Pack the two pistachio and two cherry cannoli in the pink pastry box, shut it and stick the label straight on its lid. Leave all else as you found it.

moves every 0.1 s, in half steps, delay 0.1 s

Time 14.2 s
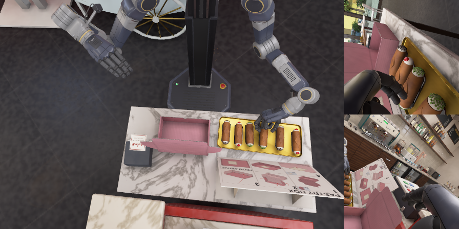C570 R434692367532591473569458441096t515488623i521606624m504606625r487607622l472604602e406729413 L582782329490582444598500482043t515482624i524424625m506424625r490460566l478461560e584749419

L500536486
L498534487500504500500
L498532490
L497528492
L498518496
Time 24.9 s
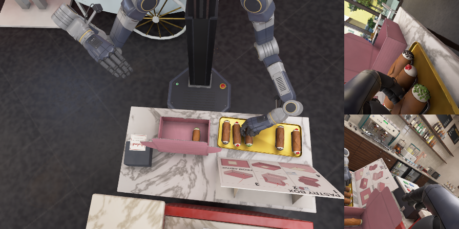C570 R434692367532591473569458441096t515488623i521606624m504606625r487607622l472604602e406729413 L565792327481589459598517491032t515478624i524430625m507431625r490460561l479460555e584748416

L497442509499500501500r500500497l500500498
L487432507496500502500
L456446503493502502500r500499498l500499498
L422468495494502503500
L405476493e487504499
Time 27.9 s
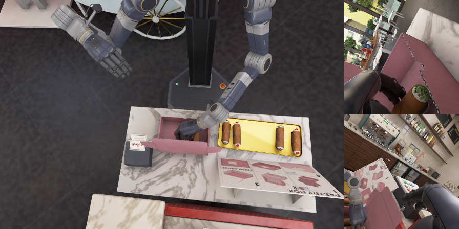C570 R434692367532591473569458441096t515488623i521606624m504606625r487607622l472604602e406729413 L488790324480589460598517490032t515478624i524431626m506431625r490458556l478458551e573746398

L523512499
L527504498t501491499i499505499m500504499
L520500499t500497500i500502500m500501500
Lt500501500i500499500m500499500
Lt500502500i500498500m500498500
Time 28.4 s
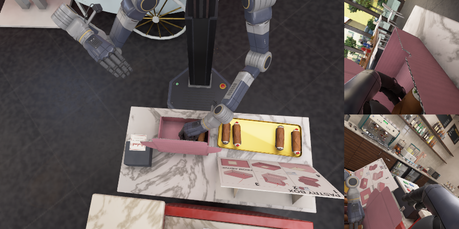C570 R434692368532591473569458441096t515488623i521606624m504606625r487607622l472604602e406729413 L493793323480589459598517490033t515479625i524430626m506431626r490458556l478458551e573747400

Lt500503500i500497500m500497500
Li500497500m500497500
hold
Lt500502500
hold
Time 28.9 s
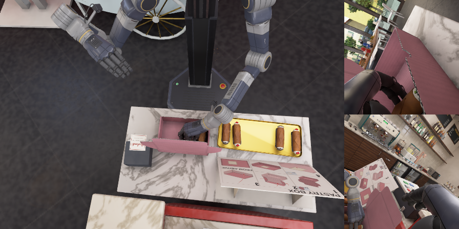C570 R434692367532591473569458441096t515488623i521606624m504606625r487607622l472604602e406729413 L493793323480589460598517490040t515481625i524426626m506427626r490458556l478458551e573747400

Lt500502499
L501494501
L501472501
L504444501i500497500m500497500r500501502l500501501
L507420501500502500500i500498500r500501504l501502503e515492484
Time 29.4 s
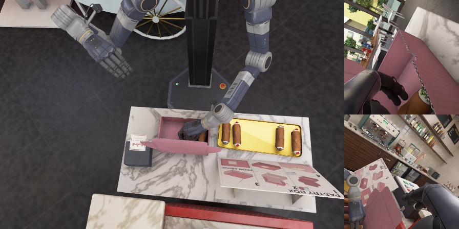C570 R434692367532591473569458441096t515488623i521606624m504606625r487607622l472604602e406729413 L493789323480589460598517490042t514483624i524426626m506427626r490458556l478458551e574747400

L514412502499502499500t501499501r500501503l500501503e521490481
L548434504494504492500r500501506l501501505
L581464508488506483500l500501504
L599484512485504486500r500501504l500501504
L604496516484502491500r500500502l500500502
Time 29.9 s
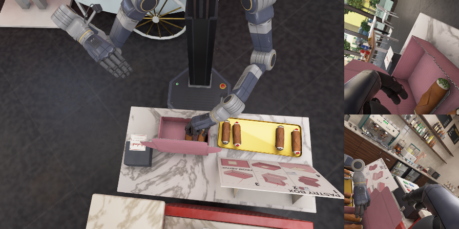C570 R434692367532591473569458441096t515488623i521606624m504606625r487607622l472604602e406729413 L505772324485588454599509486043t515482625i524424626m506424626r490460564l478461557e579746401

L604504516486500495500r500500502l501500502
L602506517487500496500
L602506520493500496500
L601506521500498494500
L600510523506498494500
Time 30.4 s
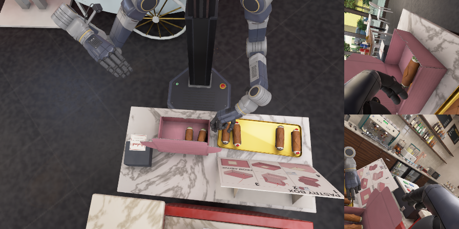C570 R434692368532591473569458441096t515488623i521606624m504606625r487607622l472604602e406729413 L534773328489583445599503485043t515482625i524424626m506424626r490460566l479461560e574751420

L594518523510498493500
L567534514510500495500
L538544500506500497500
L518530498
L506510500501500499500
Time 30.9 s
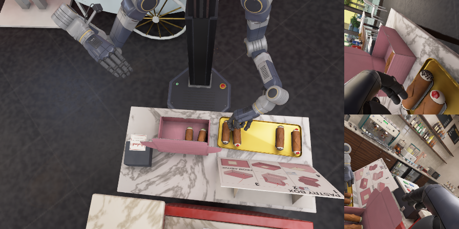C570 R434692367532591473569458441096t515488623i521606624m504606625r487607622l472604602e406729413 L552780331493586450599500487043t515482625i524424626m506424626r490460566l479461560e573752423

hold
hold
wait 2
L500500503
hold
hold
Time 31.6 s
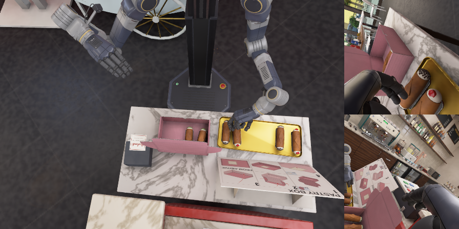C570 R434692367532591473569458441096t515488623i521606624m504606625r487607622l472604602e406729413 L552781331493586450599500486043t515482625i524424626m506424626r490460566l479461560e574752423

hold
L494518497500494500500m500501500
L488536492500488500500
L487538490500488500500
L493534490
L498532493500498500500e510498498
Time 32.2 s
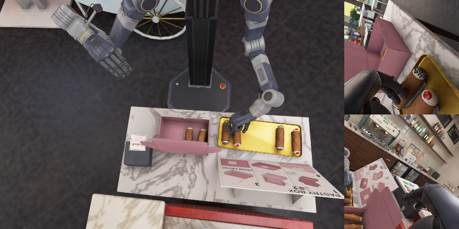C570 R434692367532591473569458441096t515488623i521606624m504606625r487607622l472604602e406729413 L550787329497587450600500493043t515482625i524424626m506425626r490460566l479461560e571752424

L501528493
L503516497
L500504500
hold
Lt500495500i500506500m500505500
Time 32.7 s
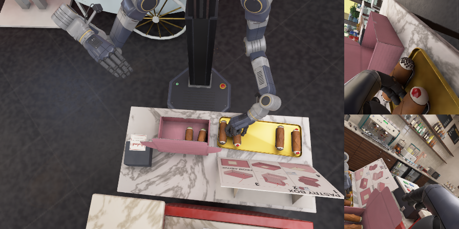C570 R434692367532591473569458441096t515488623i521606624m504606625r487607622l472604602e406729413 L550793327497587450600500494043t515482625i524424626m506425626r490460566l479461560e573752423

Lt500488500i500507500m500506500
Lt500492500i499507500m500506500
Lt500500499i499502499m500506499
Lt500495499i499505499m500503499
Lt501489497i500506498m500503498r500500498l500500498
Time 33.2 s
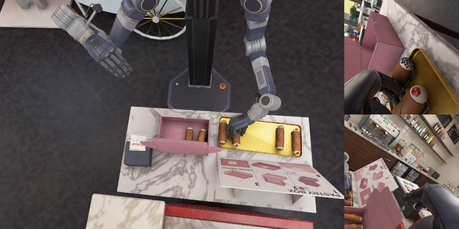C570 R434692367532591473569458441096t515488623i521606624m504606625r487607622l472604602e406729413 L549793327497587450600500494034t515479625i524429626m506431626r490460566l479461560e573752423

Lt501483496i500507498m500503498r500500497l500500497
Li499507499m500504499r500500497
Lt501487498i499508499m500505499r500500497l501500497
Lm500506498r500500497
L500496503r500500497l501499498
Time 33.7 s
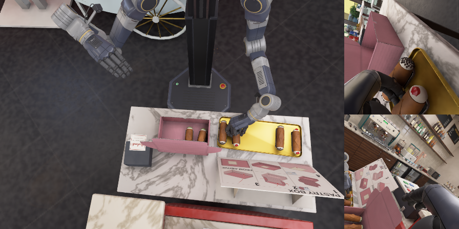C570 R434692367532591473569458441096t515488623i521606624m504606625r487607622l472604602e406729413 L549793327497587450600500494032t515476624i524429626m506430626r490460562l479461557e573752423

L502480504t502487497r500500497l500500498
L500462508
L493440510r500499497l500500498
L482426510
L451438506501502501500
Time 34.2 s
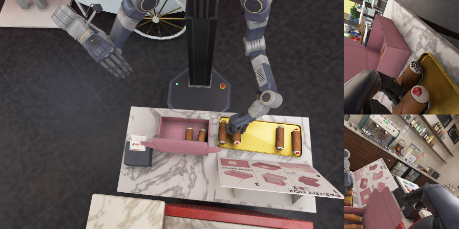C570 R434692367532591473569458441096t515488623i521606624m504606625r487607622l472604602e406729413 L549785329497587450600500494031t515477625i524430626m507431625r490460558l479461553e572752424

L416460498r499499499l500499499
L401474494499502501500
L398476494
L397478496497502500500r500498499l500499499e522490457
L398482497
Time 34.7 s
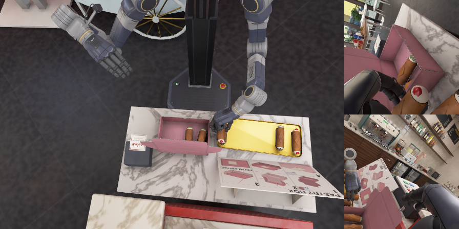C570 R434692367532591473569458441096t515488623i521606624m504606625r487607622l472604602e406729413 L527774328496587451600500493031t515477625i524430626m507431625r490459557l478459552e575751418

L398486497499502501500
L397488496
L397488496499502501500
L397490496
L398490494499502501500
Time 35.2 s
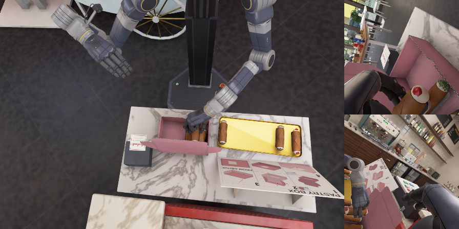C570 R434692367532591473569458441096t515488623i521606624m504606625r487607622l472604602e406729413 L495770326496587450600500491031t515477625i524430626m507431625r490457556l478459551e575745396

L406494494
L442520497499502501500
L483544500
L501536501
hold
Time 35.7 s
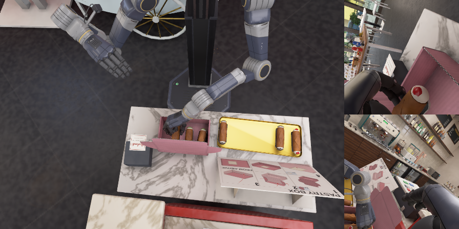C570 R434692367532591473569458441096t515488623i521606624m504606625r487607622l472604602e406729413 L478774325495587450599500489031t515477625i524430626m507431625r490457556l478459551e569742388

L504500501
hold
hold
hold
L504498501
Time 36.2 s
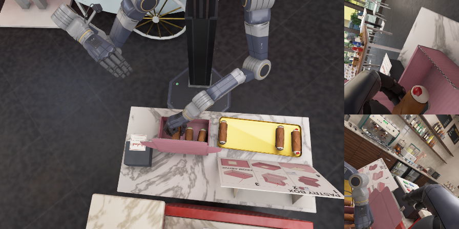C570 R434692367532591473569458441096t515488623i521606624m504606625r487607622l472604602e406729413 L478776325495587450599500489031t515477625i524430626m507431625r490457556l478459551e569743389

hold
hold
hold
L503524500
L503550497
L501556499
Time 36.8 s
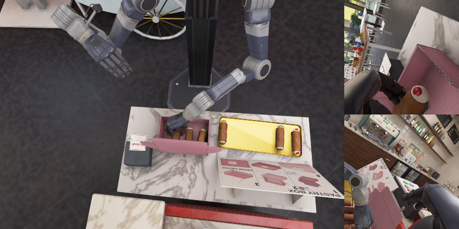C570 R434692368532591473569458441096t515488623i521606624m504606625r487607622l472604602e406729413 L479778325495587450599500489031t515477625i524430626m507431625r490457556l478459551e569743389

L503552500
L504544501
L509536503
L521522501
L530510498t501490498i499506499m499503499
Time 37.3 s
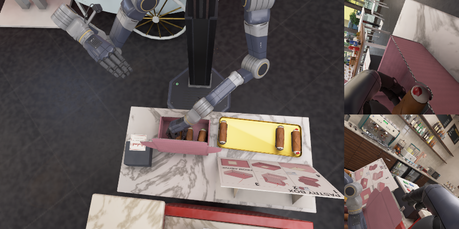C570 R434692367532591473569458441096t515488623i521606624m504606625r487607622l472604602e406729413 L480793324495587450599500489031t515477625i524430626m507431625r490457556l478459551e569745393

L523502499t500497500i500502500m500501500e513500501
Lt500501500i500499500m500499500
Lt500502500i500498500m500498500
Lt500503500i500497500m500497500
L501498501t500503500i500497500m500497500
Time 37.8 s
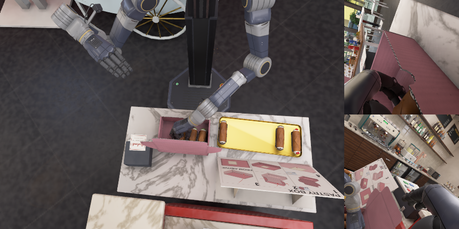C570 R434692367532591473569458441096t515488623i521606624m504606625r487607622l472604602e406729413 L483793324495586450599500489035t515479625i524428626m506429625r490457556l478459551e571745394

Lt500503500
hold
Lt500502500
hold
L501494501
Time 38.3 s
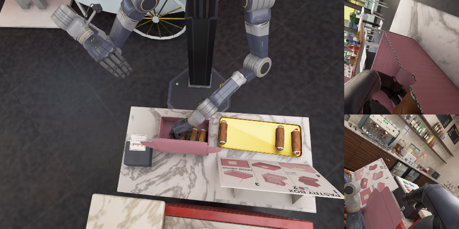C570 R434692367532591473569458441096t515488623i521606624m504606625r487607622l472604602e406729413 L483793324495586450599500489041t515481625i525425626m506426625r490457556l478459551e571745393

L503470503
L507442501t500502500i500498500m500498500r500501502l500501501
L516418501500500503500t500501500r500503503l500501504
L530410501502500504500i499499500r500502506l500501503
L561432497503500506500t500499500i499501499r500500505l501501505
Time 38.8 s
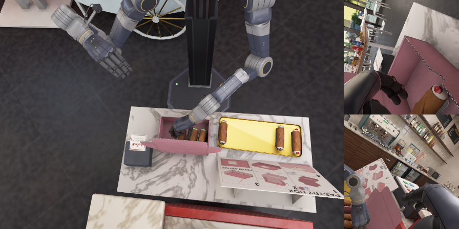C570 R434692367532591473569458441096t515488623i521606624m504606625r487607622l472604602e406729413 L485779324493586450599502489044t515483625i524423626m506425625r490459558l478460553e572744393

L592462493502500507500r500500503l501500503
L606478493r500500502l500499503
L610484494499500501500r500500502l500500502
L609490496r500500502
L607494497r500500502e524502533
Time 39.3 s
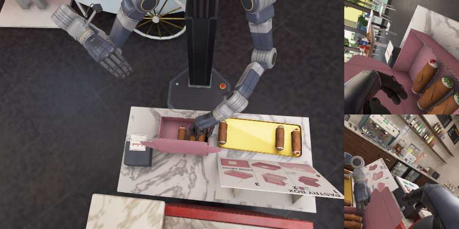C570 R434692368532591473569458441096t515488623i521606624m504606625r487607622l472604602e406729413 L514770322490586450599506489043t515482625i524424625m506425625r490459564l478460558e580747406

L609496499l501501501
L610498500500500500500r500501501
L609500501501500501500
L610502503501500501500
L610502503
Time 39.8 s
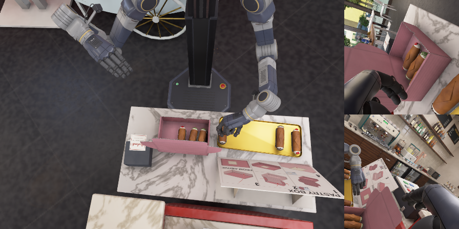C570 R434692367532591473569458441096t515488623i521606624m504606625r487607622l472604602e406729413 L540769321489586450599507489043t515482625i524424625m506425625r490460566l479461559e584748412

L609502504501500501500
L608504506501498501500
L608504506501498501500e538486500
L606504504e544480497
L609504504
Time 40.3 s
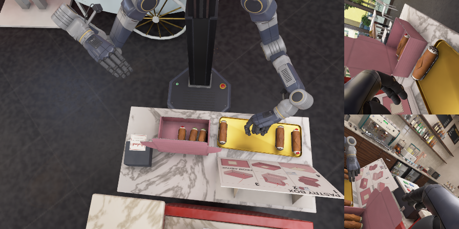C570 R434692367532591473569458441096t515488623i521606624m504606625r487607622l472604602e406729413 L570770322488586450599508490043t515482625i524424625m506425625r490460566l479461559e591745414

L609504504501498501500
L606504504
L605504506
L605506506
L603514502
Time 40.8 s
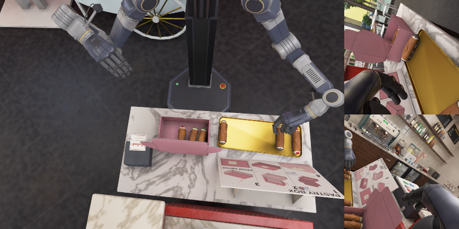C570 R434692367532591473569458441096t515488623i521606624m504606625r487607622l472604602e406729413 L600771323487586450599510491043t515482625i524424625m506425625r490460566l479461559e602739411

L595526499501498499500e543458475
L564540494
L532548492
L510532493
hold
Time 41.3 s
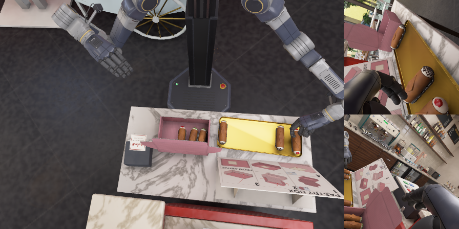C570 R434692367532591473569458441096t515488623i521606624m504606625r487607622l472604602e406729413 L618781321487586451599510491043t515482625i524424625m506425625r490460566l479461559e610730404

hold
hold
L500500503
hold
L500508497500502500500
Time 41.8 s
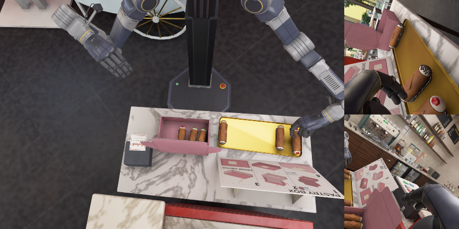C570 R434692368532591473569458441096t515488623i521606624m504606625r487607622l472604602e406729413 L618781321488586451599509492043t515482625i524424625m506425625r490460566l479461559e610730403

L500526492500504500500
L498536487500506500500
L497536489
L497532492499502499500
L498528493
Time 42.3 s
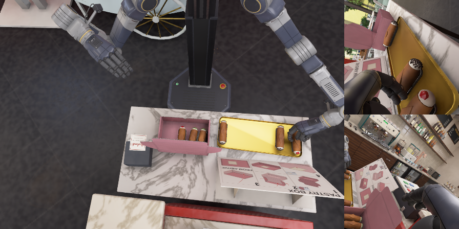C570 R434692367532591473569458441096t515488623i521606624m504606625r487607622l472604602e406729413 L618790318486586451599509488043t515482625i524424625m506425625r490460566l479461559e610726396

L497520494
L499508499
hold
Lt500495500i500504500m500505500
Lt500489500i500511500m500511500
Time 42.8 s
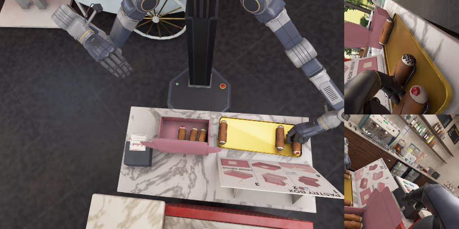C570 R434692368532591473569458441096t515488623i521606624m504606625r487607622l472604602e406729413 L618793317486586451599509488042t514482625i524424625m506425625r490460566l479461559e609725393

Lt501495499i500502500m500502499
Lt502491498i500501500m500501499r500499498l500499498
Lt502488497i499501499m500501498r500500497l501500497
Lr500500497l501500497
L496496504t502487498i500505499m500505499r500500497l501500498
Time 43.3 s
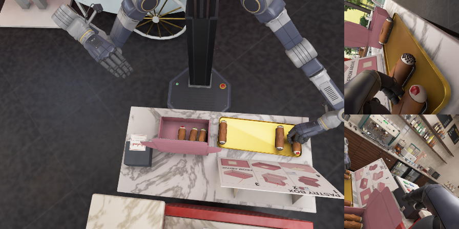C570 R434692367532591473569458441096t515488623i521606624m504606625r487607622l472604602e406729413 L618793317487586451599509488034t514478624i523428625m507430625r490460563l479461557e609725393

L497480506r500500497l500500498
L497458509t501489498r500500497l500500498
L489438512500500503500i499506499r500500497l500500498
L475430515502500504500r500499497l500499498
L442444511502500507500l500499498e490526537
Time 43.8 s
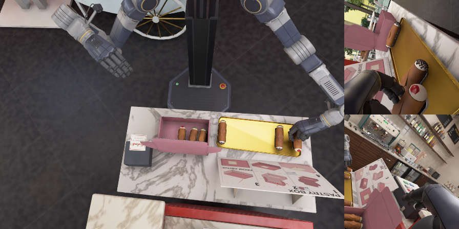C570 R434692367532591473569458441096t515488623i521606624m504606625r487607622l472604602e406729413 L616783319485586451599510488032t515476624i524429625m507430625r490460559l479461554e610728398

L410468508502500507500e474538536
L394478507r499499499l500499499e461542532
L393478506500500503500e458540527
L394478507e460534522
L396478508499500504500t500490498r500499499l500499499
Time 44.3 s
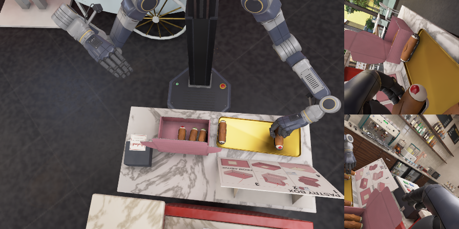C570 R434692367532591473569458441096t515488623i521606624m504606625r487607622l472604602e406729413 L587774321482586453598514488032t515476624i524429625m507430625r490459557l478459552e600740410

L396478508
L394480507500502503500
L394482507500502503500
L396482508500500503500
L396484508e470514508
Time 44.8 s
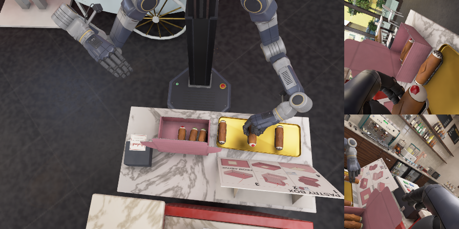C570 R434692367532591473569458441096t515488623i521606624m504606625r487607622l472604602e406729413 L558769322480586453598516488032t515476624i524429625m507430625r490458556l478458551e588746413

L394486510500500503500e475510503
L394486510499500504500e475510501
L394486510e476508496
L396490508500500503500e480504492
L396492508500498503500e484502488
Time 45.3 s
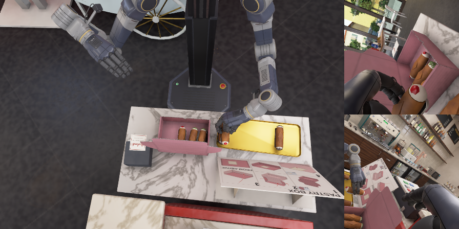C570 R434692367532591473569458441096t515488623i521606624m504606625r487607622l472604602e406729413 L531766324479586453598517488032t515476624i524429625m507430625r490458556l478458551e583748413

L396492508
L396494508497500503500
L396496508
L395500506499500504500
L394502504
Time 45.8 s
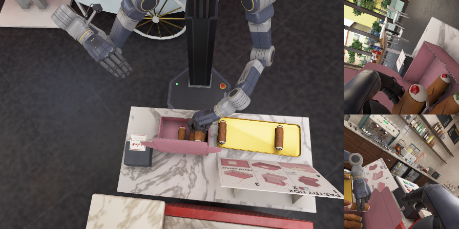C570 R434692367532591473569458441096t515488623i521606624m504606625r487607622l472604602e406729413 L501765326478585453598519489032t515476624i524429625m507430625r490458556l478458551e579748407

L395508503499498504500
L400516501499498504500
L407526500499500504500
L432540499
L462546500
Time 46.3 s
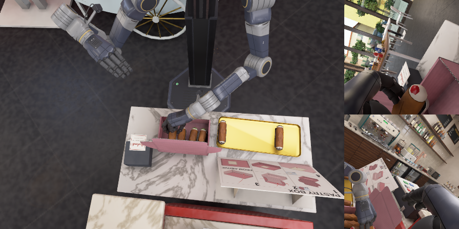C570 R434692367532591473569458441096t515488623i521606624m504606625r487607622l472604602e406729413 L473770326476585453597522490032t514476624i524429625m507430625r490458556l478458551e571745393

L486530500
hold
hold
Lt499490497i500505499m499505498r500499499
L503502500
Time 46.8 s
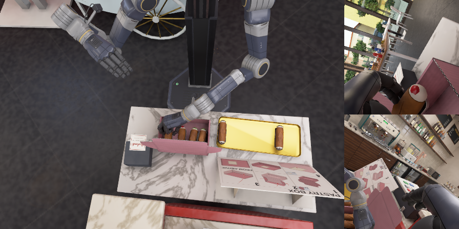C570 R434692368532591473569458441096t515488623i521606624m504606625r487607622l472604602e406729413 L470776326476584452597522490032t514476624i524429625m507430625r490458556l478458551e569744392

L503520500
L501536501
L501546501e501500499
L503546500
L503540500
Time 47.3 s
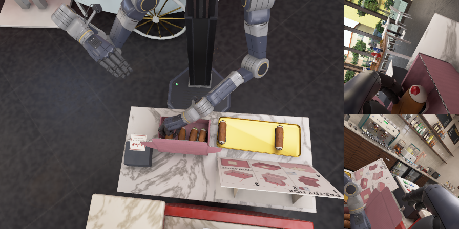C570 R434692367532591473569458441096t515488623i521606624m504606625r487607622l472604602e406729413 L470786326476584452597522490032t513476624i524429625m506430625r490457555l478458551e569745392

L503532503t501489498
L503528503
L500526503t501492499i499503499m500504499
L500514503t500497500i500501500m500501500
L503504503t500501500i500499500m500499500
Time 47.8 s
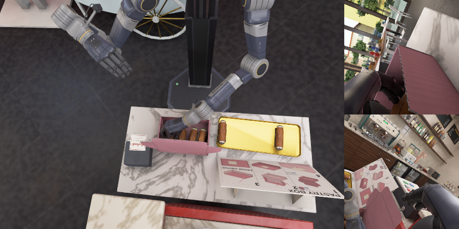C570 R434692368532591473569458441096t515488623i521606624m504606625r487607622l472604602e406729413 L470793326475584452597522490033t513477624i524429625m506430625r490457555l478458551e568745392

Lt500502500i500498500m500498500
Li500498500
hold
Lm500499500
hold
L500494503t500501499i500501500
L499470501m500498499
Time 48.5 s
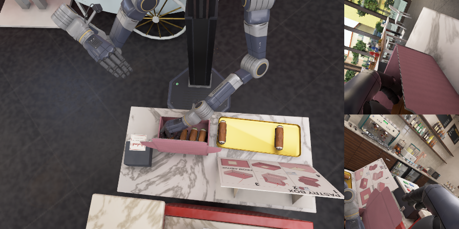C570 R434692367532591473569458441096t515488623i521606624m504606625r487607622l472604602e406729413 L470793326476584452597522490036t513478624i524426625m506428625r490457555l478458551e568745393

L497440500500498503500
L494416500500494508500t501501500m500499500r500501502l500501501
L487404502502490516500t502497501i500503500m500503501r500503511l501503509
L480412501503484523500
L473426499504480528500t501500501i500500501m500500501r500501507
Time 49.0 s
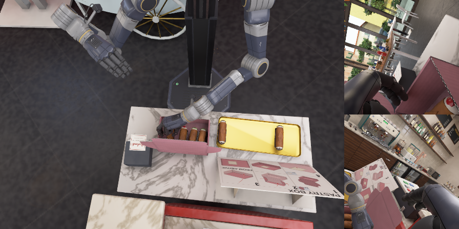C570 R434692368532591473569458441096t515488623i521606624m504606625r487607622l472604602e406729413 L468776326472583452596528494036t514479624i524428625m506427625r490459559l478460553e568745393

L472438501502478530500t501496500i500502500m500501500r500500501l500500501
L476446499504478528500t500498500i500501500
L482452499506476528500t501496499i500503499m500503499
L487454499508476527500t500501500i500501500m500501500
L492456500511474524500t500501500r500500501l500500501
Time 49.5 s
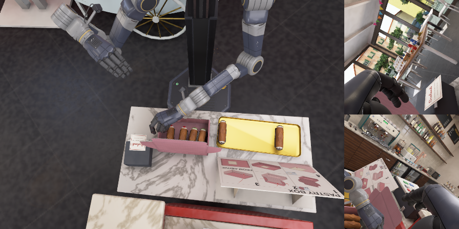C570 R434692367532591473569458441096t515488623i521606624m504606625r487607622l472604602e406729413 L460758325461576448582554518028t515474624i524431625m506431625r490460566l479461559e562749401

L499456499513472521500i500499500
L504458498515474519500
L511456497515474519500
L521448495515472519500
L528440494517472519500
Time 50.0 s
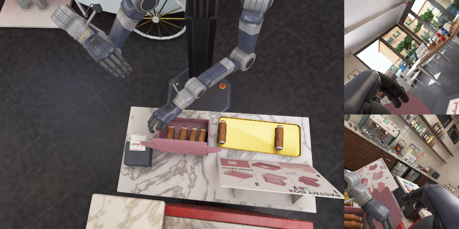C570 R434692368532591473569458441096t515488623i521606624m504606625r487607622l472604602e406729413 L460748324460575448565563541030t515476624i524431625m506430625r490460566l478461560e556750406

L539432493519472518500
L551426490517472517500
L562422487519474515500
L567420484522474515500
L567430478522476515500
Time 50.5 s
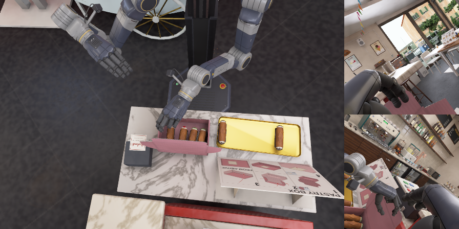C570 R434692368532591473569458441096t515488623i521606624m504606625r487607622l472604602e406729413 L473727320460578452537562569030t515476624i524431625m506430625r490460566l478461560e551749404

L566442471522478518500
L565462460523480519500
L560482452525482518500
L547508451520486514500
L531522455513492510500
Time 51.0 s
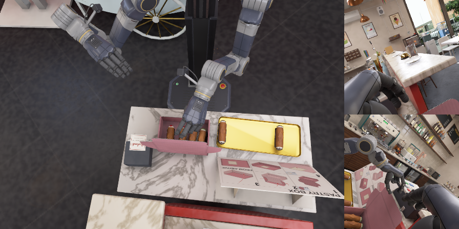C570 R434692367532591473569458441096t515488623i521606624m504606625r487607622l472604602e406729413 L488716311456581460515550585030t515476624i524431625m506430625r490460566l478461560e549746396

L516518474506496506500
hold
hold
hold
hold
